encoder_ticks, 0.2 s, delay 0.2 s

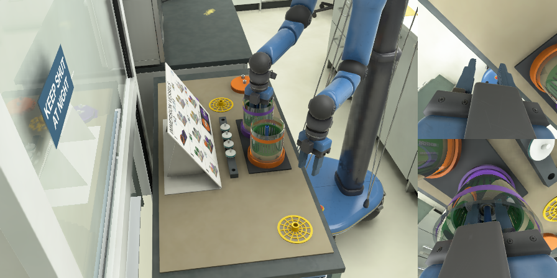R joints -51 36 54 0 -90 -4, 433 223 84, 1 0 -100, 82 -57 0, 30. L joints 52 0 104 1 -96 -18, 322 523 76, 10 12 -99, 57 -82 -4, 44. Torso joints 832. Base. Camera 698 1459 1026, -5 -77 -64, -99 10 -5
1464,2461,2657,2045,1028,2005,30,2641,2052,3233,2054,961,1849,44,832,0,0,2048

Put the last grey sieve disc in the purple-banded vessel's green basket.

1464,2462,2655,2046,1029,2004,43,2641,2052,3233,2054,960,1849,44,832,0,0,2048
